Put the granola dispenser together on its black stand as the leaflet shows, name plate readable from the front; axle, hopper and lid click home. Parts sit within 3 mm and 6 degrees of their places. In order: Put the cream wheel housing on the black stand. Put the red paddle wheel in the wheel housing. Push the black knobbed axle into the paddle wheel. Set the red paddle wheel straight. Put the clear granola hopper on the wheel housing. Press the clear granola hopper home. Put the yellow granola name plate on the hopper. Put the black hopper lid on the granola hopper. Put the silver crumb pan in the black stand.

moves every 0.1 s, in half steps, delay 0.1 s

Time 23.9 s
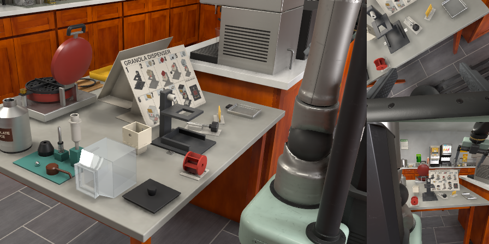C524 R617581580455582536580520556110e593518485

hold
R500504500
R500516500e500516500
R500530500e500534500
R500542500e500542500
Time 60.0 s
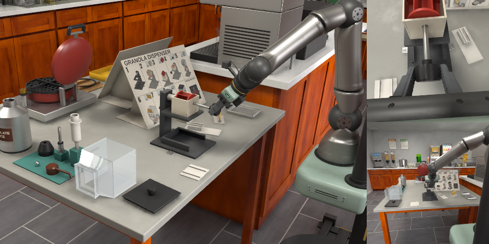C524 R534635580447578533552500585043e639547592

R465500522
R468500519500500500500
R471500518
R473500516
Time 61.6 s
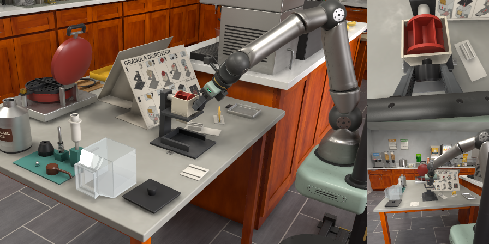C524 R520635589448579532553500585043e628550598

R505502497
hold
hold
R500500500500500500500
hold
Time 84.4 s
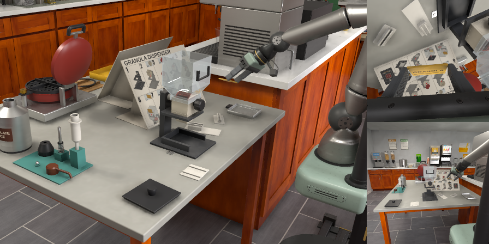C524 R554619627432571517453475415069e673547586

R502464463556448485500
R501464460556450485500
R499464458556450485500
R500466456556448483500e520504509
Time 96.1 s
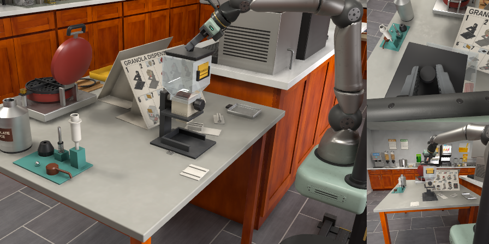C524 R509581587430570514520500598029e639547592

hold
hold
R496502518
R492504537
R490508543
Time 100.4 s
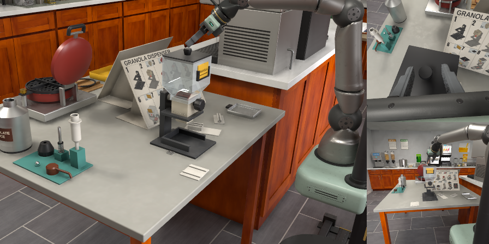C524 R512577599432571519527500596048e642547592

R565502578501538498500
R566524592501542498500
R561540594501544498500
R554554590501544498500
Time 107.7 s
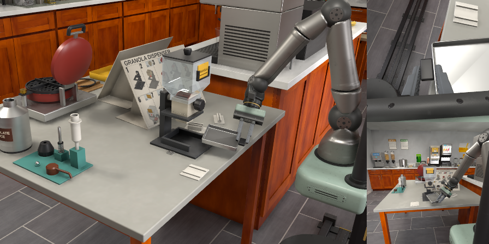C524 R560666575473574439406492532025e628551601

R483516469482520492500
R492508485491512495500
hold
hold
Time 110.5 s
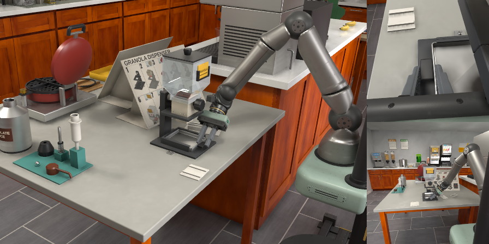C524 R526672585461569438415499552025e606562611

R500500500500500500500
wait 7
R500500500500500500516
hold
hold
hold
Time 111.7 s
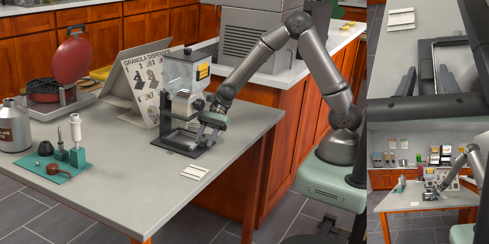C524 R526672585461569438415499552041e606562611

R501496503
R509484516502500501500
R520470530
R534460537
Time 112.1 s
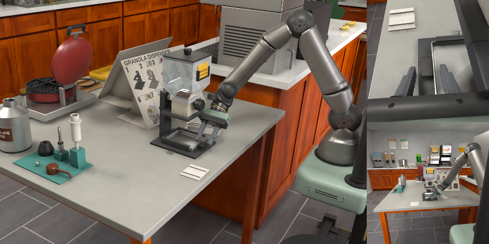C524 R528669589461569439415498552041e609560610

R544458538
R556458535
R557460532500500500540
R548468527500500500540
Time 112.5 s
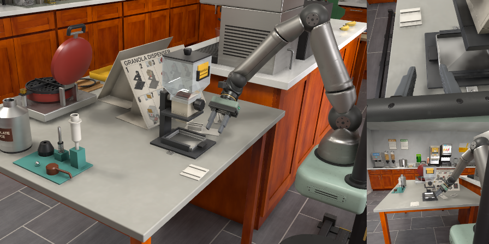C524 R540659597461569439415498553041e622554609

R534478518500500500540
R516490509500500500539
hold
R500500500
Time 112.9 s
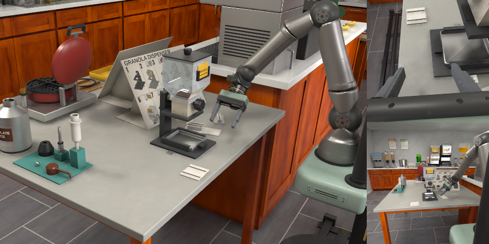C524 R544656599460569439415498553096e626552608

hold
hold
hold
hold
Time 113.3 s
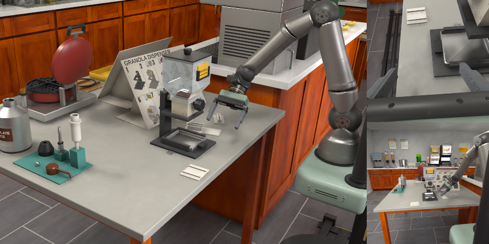C524 R544656599461569439415498553110e626552607

hold
hold
hold
hold
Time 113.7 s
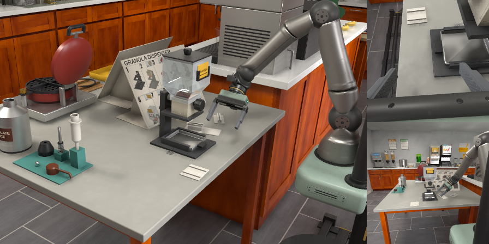C524 R544656599461569439415498553110e626552607

hold
hold
hold
hold
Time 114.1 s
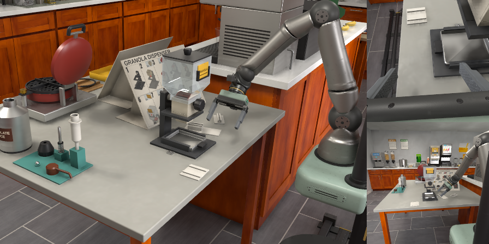C524 R544656599461569439415498553110e626552607

done
